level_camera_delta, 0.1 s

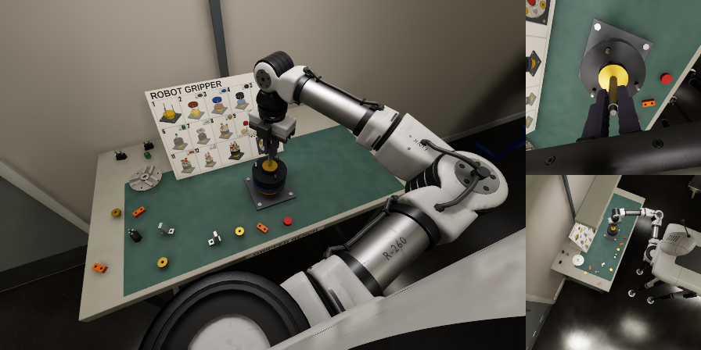R 22 432 437, 0 100 0, 82 0 -57, 11. Base. Head -21 51. Camera 1466, 0 78 63, 100 0 0

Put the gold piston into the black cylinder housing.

R499504500500500499489 B500500500
